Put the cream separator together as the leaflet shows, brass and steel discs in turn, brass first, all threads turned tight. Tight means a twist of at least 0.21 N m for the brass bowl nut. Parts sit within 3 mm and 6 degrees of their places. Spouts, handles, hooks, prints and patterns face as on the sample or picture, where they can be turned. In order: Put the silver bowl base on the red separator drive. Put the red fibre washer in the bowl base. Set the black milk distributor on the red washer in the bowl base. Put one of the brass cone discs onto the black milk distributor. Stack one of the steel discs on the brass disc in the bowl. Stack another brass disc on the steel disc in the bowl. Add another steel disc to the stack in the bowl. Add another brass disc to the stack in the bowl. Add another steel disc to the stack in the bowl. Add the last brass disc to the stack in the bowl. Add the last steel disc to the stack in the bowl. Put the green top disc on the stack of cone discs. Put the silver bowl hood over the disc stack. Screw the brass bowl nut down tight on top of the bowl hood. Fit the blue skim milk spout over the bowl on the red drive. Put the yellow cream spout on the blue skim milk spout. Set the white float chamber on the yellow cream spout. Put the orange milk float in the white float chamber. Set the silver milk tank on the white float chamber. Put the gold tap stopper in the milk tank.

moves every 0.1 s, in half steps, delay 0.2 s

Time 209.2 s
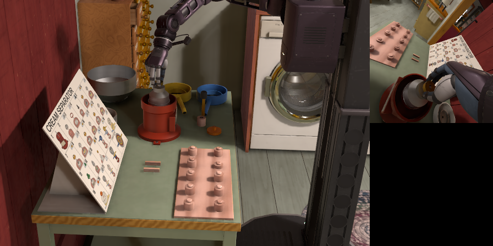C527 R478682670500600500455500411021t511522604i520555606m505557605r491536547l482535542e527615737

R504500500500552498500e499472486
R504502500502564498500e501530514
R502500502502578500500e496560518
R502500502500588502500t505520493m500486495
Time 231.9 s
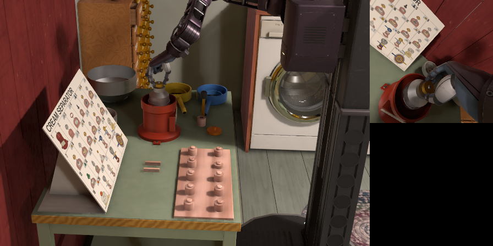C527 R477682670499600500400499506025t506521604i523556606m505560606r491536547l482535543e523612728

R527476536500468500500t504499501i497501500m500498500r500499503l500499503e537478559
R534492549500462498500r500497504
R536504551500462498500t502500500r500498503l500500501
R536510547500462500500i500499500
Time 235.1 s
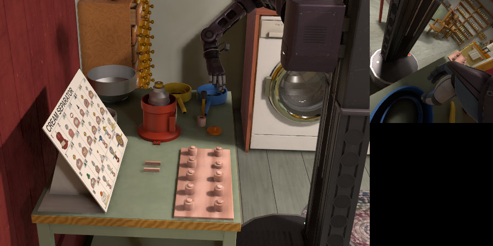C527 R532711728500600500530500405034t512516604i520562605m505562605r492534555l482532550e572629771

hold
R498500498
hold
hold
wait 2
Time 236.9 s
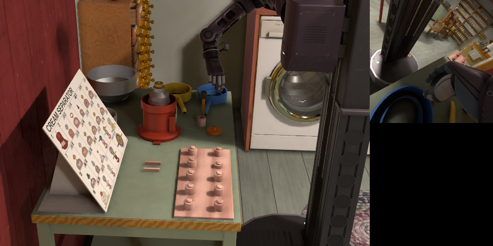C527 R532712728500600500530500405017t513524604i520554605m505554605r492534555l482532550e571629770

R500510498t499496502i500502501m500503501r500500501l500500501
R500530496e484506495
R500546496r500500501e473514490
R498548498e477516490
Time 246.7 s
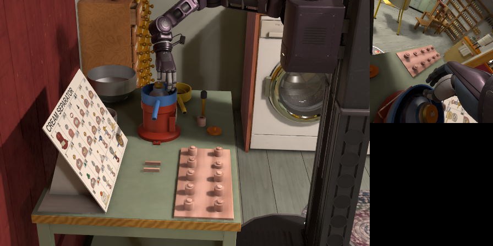C527 R487682664498600501521501402015t513526604i520553606m505553606r491535555l482533550e523619729

R514498547500540500500
R512500547500538500500
R508502549500538500500e535474541
R506504549500538500500
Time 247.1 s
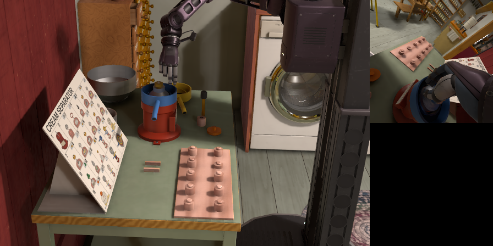C527 R489681674498600501492501400015t513526604i520553606m505553606r491534555l482533550e530614741

R506508549500540500500e533486535
R506510549500540500500e535502537
R504508549500538500500e537506537
R502510548500538500500e535516535
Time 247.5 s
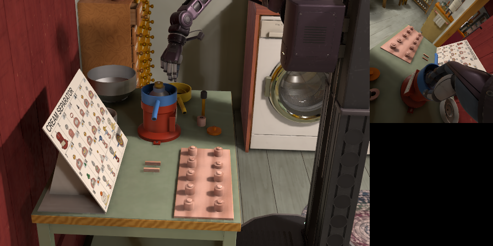C527 R490683685499600501465501406015t513526604i520553606m505553606r491534555l482533550e537610749

R500510546500540500500e539522537
R500512544500540500500e533528531
R500514546500540500500e534528529
R498514548500540500500e532522525
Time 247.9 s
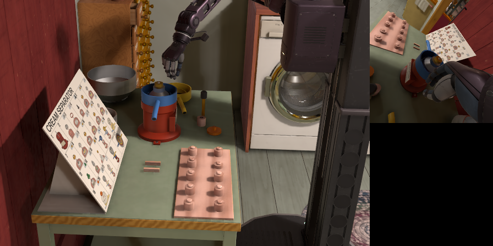C527 R491685695499600501440500420015t513526604i520553606m505553606r491534555l482533550e545613756

R498516548500540500500
R498516544502538500500
R496516544500538500500
R494518546500540500500
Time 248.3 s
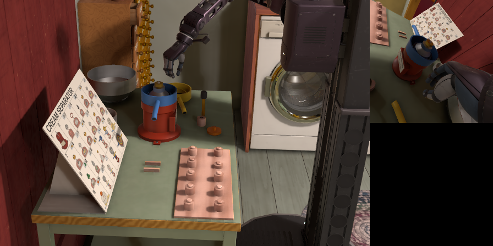C527 R490688705500600501420500440015t513526604i520553606m505553606r491534555l482533550e552618762

R494518546500540500500
R494518544500540500500
R494518544500538500500
R494518544502538500500
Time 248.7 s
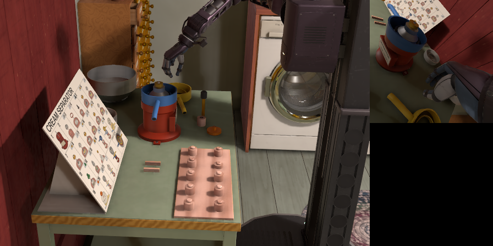C527 R489692715500600501406500465015t513526604i520553606m505553606r491534555l482533550e556622765

R494518544502540500500
R494520542500540502500
R492520542500538502500
R492520543500538500500
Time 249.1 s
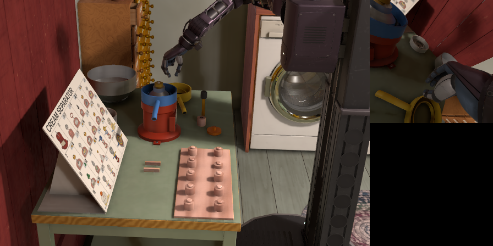C527 R488696725500600501400500493015t513526604i520553606m505553606r491534555l482533550e558625766

R492520543500540500500e496508498
R492520542500540500500e492506495
R492520542500538500500e492508495
R492520543502538500500e489510493
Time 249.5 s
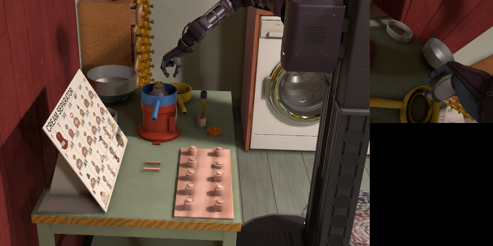C527 R486701734500600500402500522015t513526604i520553606m505553606r491534555l482533550e559628766

R492520542502540500500
R494520542500540500500
R494520542500538500500
R494520542500538500500
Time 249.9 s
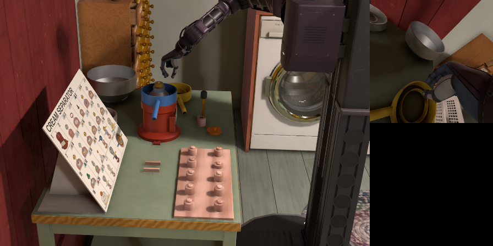C527 R484705743500600500412500548015t513526604i520553606m505553606r491534555l482533550e556629764

R492520542500538500500
R495518540502538500500
R495514532502530500500
R498510522500522502500
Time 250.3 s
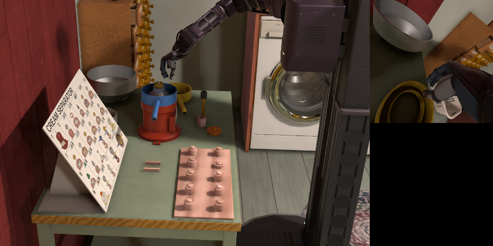C527 R483710753501600499429501570015t513526604i520553606m505553606r491534555l482533550e554632763

R499504512
R502500504500504500500
hold
R500498496
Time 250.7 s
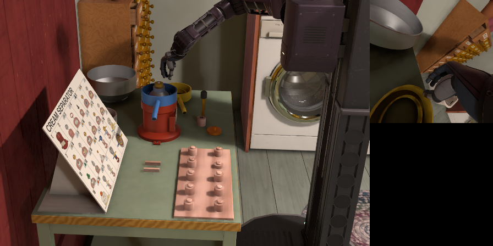C527 R482712757500600499439500579015t513526604i520553606m505553606r491534555l482533550e552634761

hold
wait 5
R500498500
hold
hold
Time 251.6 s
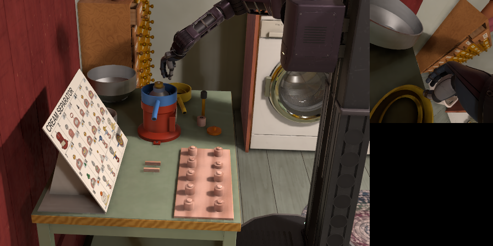C527 R482712757500600499439501579015t513526604i520553606m505553606r491534555l482533550e552634761

hold
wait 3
R502518498
R502540496e487514489
R502550496
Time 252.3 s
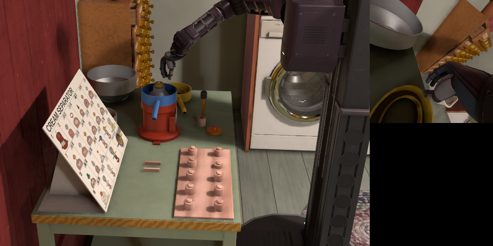C527 R482712757500600499439501579015t513526604i520553606m505553606r491534555l482533550e552634761

R500544498
R502526498
hold
hold
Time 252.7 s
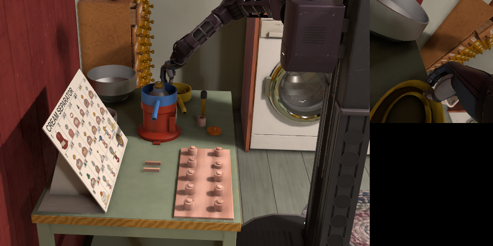C527 R482722757500600499439501579015t513526604i520553606m505553606r491534555l482533550e549638758

hold
Rt500505500i500494500m500494500
hold
Ri500493500m500494500
Rt500504500i499493499m500494499
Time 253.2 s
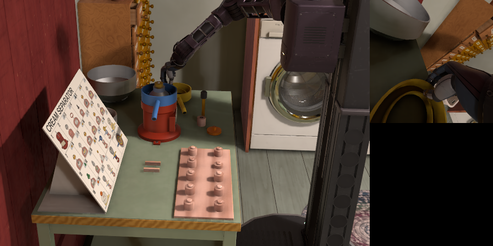C527 R482722757500600499439501579010t513528604i520550606m505550606r491534555l482533550e549639758

Rt500504500m500494499
Rt500504500m500496500
R500486498t501513495i498494497m499495497r500500499l500500499
R500462498t503525487i497488494m499490493r500500497l500500498
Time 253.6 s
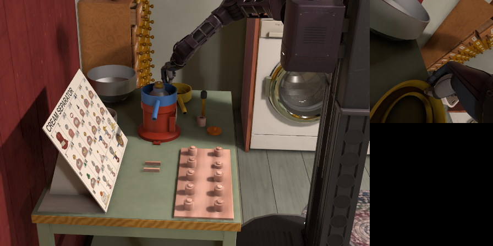C527 R482722757500600499439501579001t513531605i520544606m506544606r491534555l482533550e549639758

R500446496502490500500t505534479i496483491m498485489
R501442490502474500500l501500498
R502446480500464500500i495483492m496484491r500500498l501500498
R503450470498460500500r500500498
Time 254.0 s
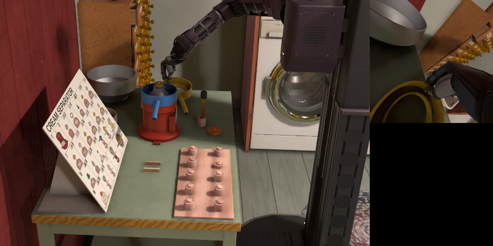C527 R482714757500600500435500576000t513533604i520542605m507543604r492534553l482533548e551636760

R501454464498460500500m498485491r500500498l500500498
R499458460500460500500e515472511
R500462456500460500500i496483491r500500498l500500498
R502464454500460500500
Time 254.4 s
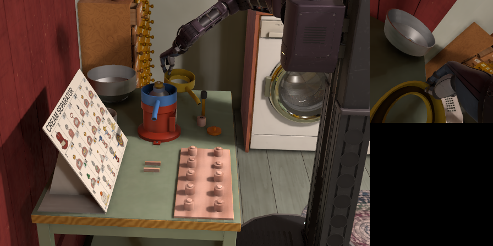C527 R482704751500600500416500555000t512533604i519543605m505543605r492533551l482533546e556631764

R502466452500458498500
R502466452500458498500r500501498l500501499
R502468452498460500500
R502470450498460500500
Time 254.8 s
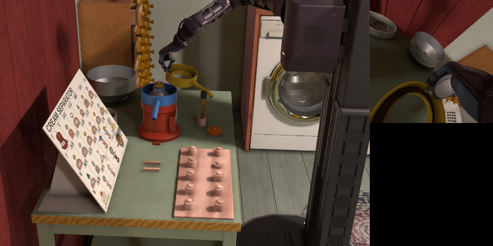C527 R482697741500600501404500528000t512533604i519542605m505543604r492533549l482533544e558626766

R502472450500460500500
R500472448500460500500
R502472448500460498500
R502472448500458498500
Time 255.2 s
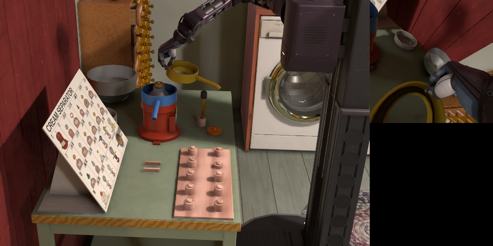C527 R482691731500600501400500499000t512533604i519542605m505543604r492534548l482534543e559624766

R502474448500460500500
R501474446498460500500e485480491
R503476446498460500500e481480488
R502476448500458500500
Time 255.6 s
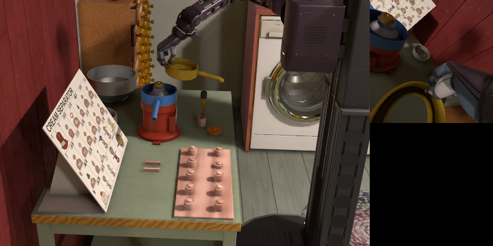C527 R482686720500600501405500470000t512533604i519542605m505543604r492534548l482534543e556621765

R503476446500458500500
R501476446500460500500
R503478446500460498500
R503478444500458498500
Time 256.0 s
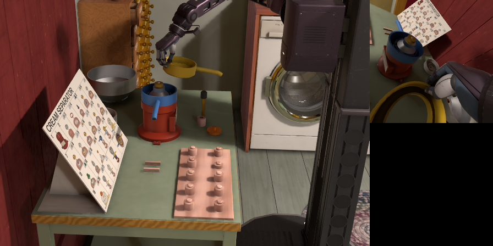C527 R482681710500600500418500443000t512533604i519542605m505543604r492534548l482534543e552618762

R503478444500458500500
R503478444500460500500
R503480444502460500500
R503480446502460500500
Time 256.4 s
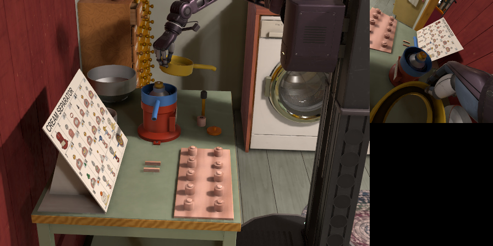C527 R482677698500600500438500421000t512533604i519542605m505543604r492534548l482534543e546617758

R503482444500458500500e465498467
R503482444500458500500
R503482444500460500500
R503484442500460498500
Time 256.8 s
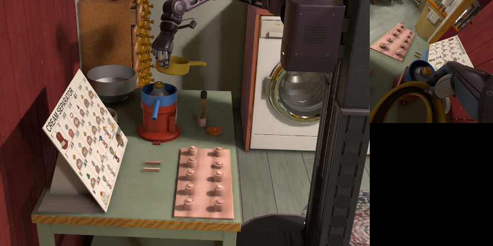C527 R482673687500600501464501407000t512533604i519542605m505543604r492534548l482534543e539617752

R503484444500460500500
R503484442500460500500
R505486442500460500500t505534480m499486492r500501499l500501499
R505488442502460500500
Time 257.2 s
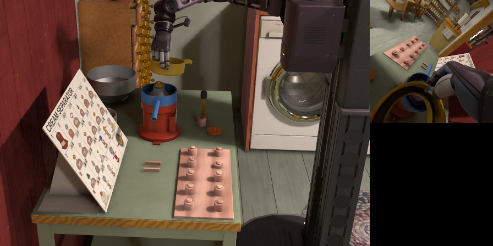C527 R483670676500600500493500400000t512533604i519542605m505543604r492534548l482534543e531618743

R503488442502460500500e467496439
R503488442500460500500
R502490450500464500500
R503494460500472500500
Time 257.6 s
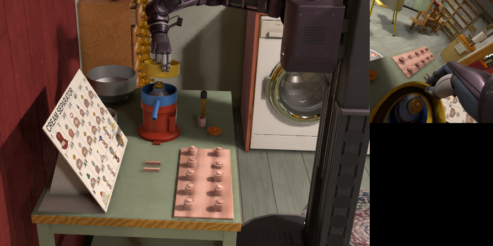C527 R483667664500600501522501403000t512533604i519542605m505543605r492535547l482535542e524619732

R502496474502484500500
R503496488
R502496496500498502500
hold
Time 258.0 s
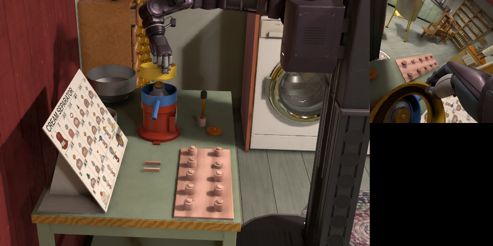C527 R483666657500600501539501408000t512533604i519542605m505543605r492535547l482535542e520620721

hold
hold
hold
hold
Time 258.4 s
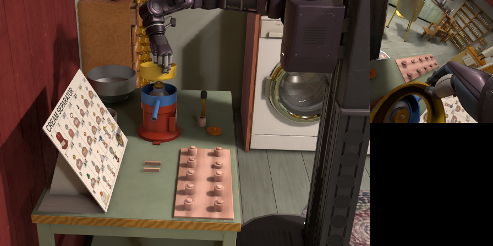C527 R483666657500600500539500408000t512533604i519542605m505543605r492535547l482535542e520620721

R502506498508502499500e497488490
R502516496516502497500
R503532494516502497500e492492475
R504546494514500497500e494502477
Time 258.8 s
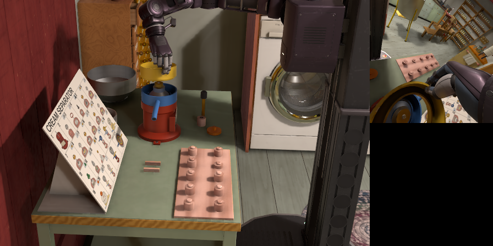C527 R483667657501600504539503408000t512533604i519542605m505543605r492535547l482535542e519619721

R504550496
R504544496
R502530498
R500518500
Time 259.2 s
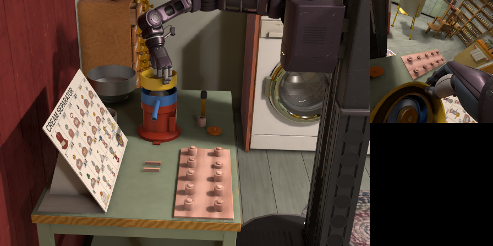C527 R484677656503599512539510408000t512533604i519542605m505543605r492535547l482535542e518620716

R500512498504502502500
R502510496508502505500
R504510494510500505500
R504510494510498505500
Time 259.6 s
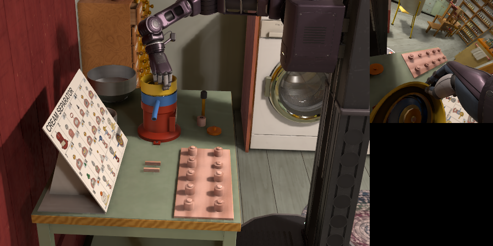C527 R483681656502599513538511408000t512533604i519542605m505543605r492535547l482535542e518623716

hold
hold
hold
hold
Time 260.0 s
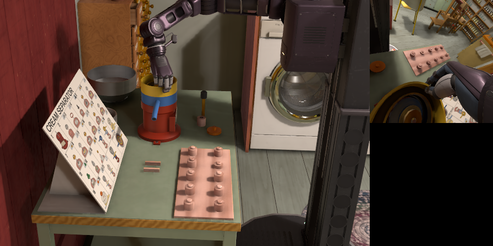C527 R484682656499598518538517409000t512533604i519542605m505543605r492535547l482535542e518622714

hold
R502502496
hold
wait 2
Rt503519492i498492496m500493496
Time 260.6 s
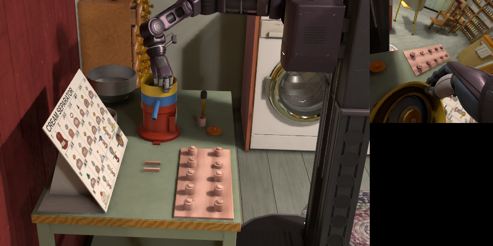C527 R484683656499598517538516409000t512532604i519542605m505543605r492535547l482535542e517622714

Rt500499500i500499500m500499500
Rt500498500i500502500m500502500
Rt500497500i500504500m500504500
Rt500495499i501511500m500509500r500500501l500500501
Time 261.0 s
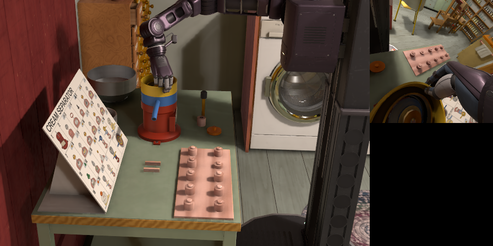C527 R484683656499598517538516409000t512530605i520542605m505543605r492535547l482535542e517622714

Ri500510500r500499505l500498504
Rt500498500i500506500r500499504l500499503
Ri500501500l501499505
R502486498r500500502
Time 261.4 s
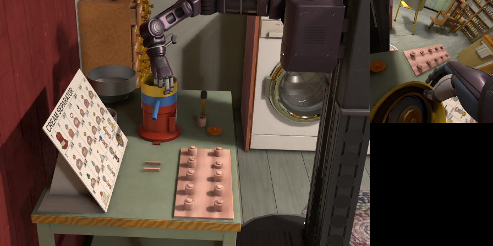C527 R484683656499598518538517409014t512525604i520552605m505551605r492534550l482534545e517622714

R502466498t501501500l500499503
R502452498r500500502e502468502
R502450498r500500502l500500501
R502462498
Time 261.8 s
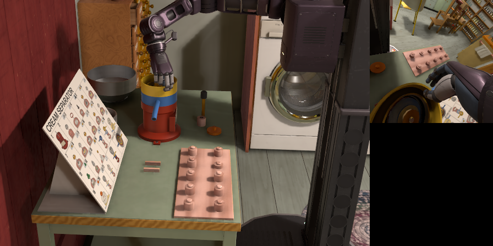C527 R484679656499598518538517409014t512526604i520552605m505552605r492534553l482533549e518621714

R502480498r500500502
hold
hold
hold
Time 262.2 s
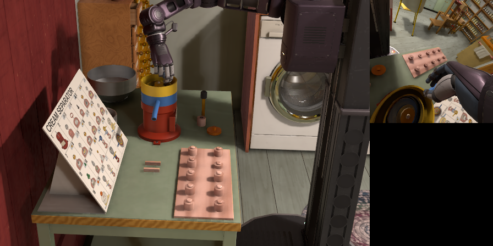C527 R484672656499598518538517409014t513526604i520552605m505552605r492534555l482533550e518616715

hold
hold
R502500498
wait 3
B500500502
B499498509
B497495519
B496493529
